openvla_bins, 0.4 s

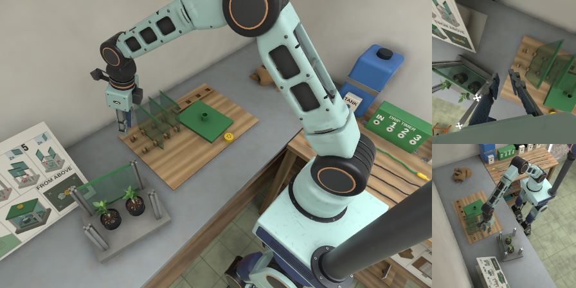R -290 -57 829, -22 59 78, 12 -77 62, 28. Base. Camera 869, 6 -62 -78

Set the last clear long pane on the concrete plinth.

139 94 164 123 162 172 52 128 128 128
